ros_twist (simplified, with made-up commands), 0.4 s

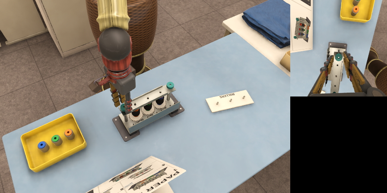R 667 -29 147, 0 0 -100, -85 -53 0, 36. Base. Camera 1100 -4 817, -56 6 -82, 12 99 0

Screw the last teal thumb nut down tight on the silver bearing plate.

twist: {linear: {x: 0.000, y: -0.001, z: -0.001}, angular: {x: 0.00, y: 0.00, z: 0.03}}
gripper: {position: 0.019}
cmd_vel: {linear: {x: 0.000, y: 0.000}, angular: {z: 0.000}}
